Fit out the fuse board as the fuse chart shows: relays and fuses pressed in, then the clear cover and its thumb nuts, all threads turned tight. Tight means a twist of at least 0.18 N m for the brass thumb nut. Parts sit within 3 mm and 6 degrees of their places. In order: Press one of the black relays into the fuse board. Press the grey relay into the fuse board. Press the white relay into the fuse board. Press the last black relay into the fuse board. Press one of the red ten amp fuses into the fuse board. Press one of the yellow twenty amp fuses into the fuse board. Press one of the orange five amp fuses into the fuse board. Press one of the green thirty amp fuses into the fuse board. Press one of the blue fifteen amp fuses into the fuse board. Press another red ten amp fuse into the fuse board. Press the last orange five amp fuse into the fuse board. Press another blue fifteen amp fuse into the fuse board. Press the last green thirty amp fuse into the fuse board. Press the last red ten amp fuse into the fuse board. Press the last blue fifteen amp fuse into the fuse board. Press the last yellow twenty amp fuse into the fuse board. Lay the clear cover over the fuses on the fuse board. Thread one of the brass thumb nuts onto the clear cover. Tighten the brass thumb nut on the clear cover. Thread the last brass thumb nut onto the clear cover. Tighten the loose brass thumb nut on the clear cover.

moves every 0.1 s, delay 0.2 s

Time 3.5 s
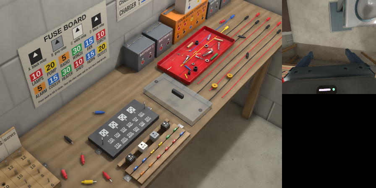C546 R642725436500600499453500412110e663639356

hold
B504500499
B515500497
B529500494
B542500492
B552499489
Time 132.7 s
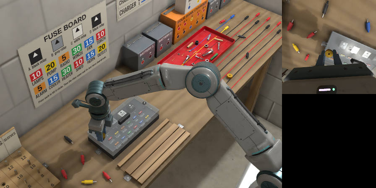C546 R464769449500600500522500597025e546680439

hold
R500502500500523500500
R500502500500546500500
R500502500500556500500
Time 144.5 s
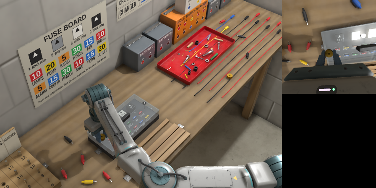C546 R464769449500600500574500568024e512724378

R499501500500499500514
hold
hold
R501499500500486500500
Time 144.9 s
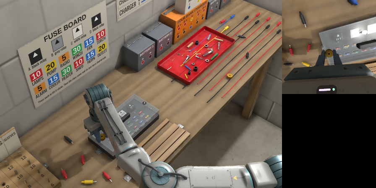C546 R464769449500600500577500564037e512724378

R501499500500465500500e500501500
R500500500500452500500
R500500500500447500500e500499500
R500499500499447501500e500498501
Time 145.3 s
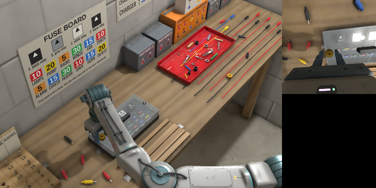C546 R463769449500600500559500581038e512724378

R500500500499447500500
R500500501500447500500e500499501
R500500500500446501500
R501500500500446500500e500501499
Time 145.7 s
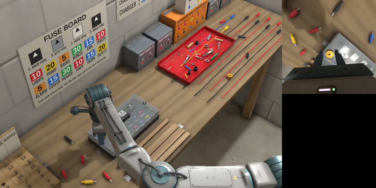C546 R463770449500600500486500599038e512723378

R500499500500447500500
R500500500500447500500e500499500
R500500500500447500500e500499500
R500500500500447500500e500500500
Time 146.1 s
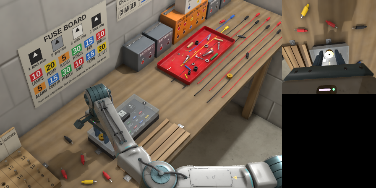C546 R464770449500600500420500560038e512723378

R500500500500446500500
R501500500500446500500e500499499
R501500500500447500500
R500500500500447500500e500499500
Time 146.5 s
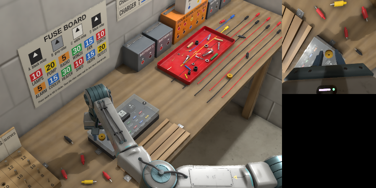C546 R463770449500600500401500486038e512722377

R500500500500447500500
R500500500500447500500e500500500
R500500500500447500500
R500500500500446500500e500499500
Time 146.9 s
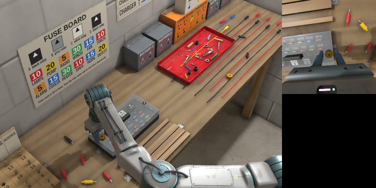C546 R464770449500600500440500420038e512721377

R500499500500446500500
R500499500500447500500e500498501
R500500500500447500500
R500501500500447500500e500499500
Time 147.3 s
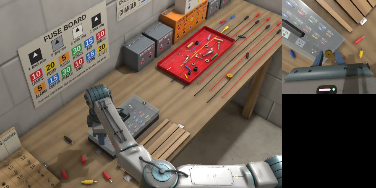C546 R464770449500600500515500401038e513721377

R500500500500447500500
R500500500500447500500e500497501
R500499500500447500500
R500499500500460500500e500498501
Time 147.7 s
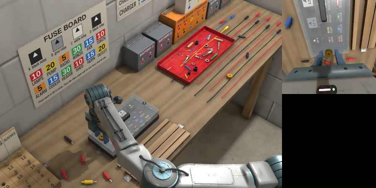C546 R464770449500600500580500440038e513719377

R500499500500481501500
hold
R500500500500500500500
hold
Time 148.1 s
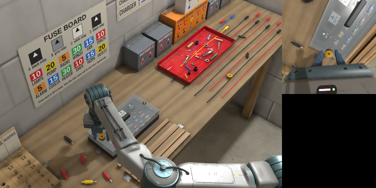C546 R463769449500600500600500491038e513718377

R501500500500500500462
R501500500
hold
hold
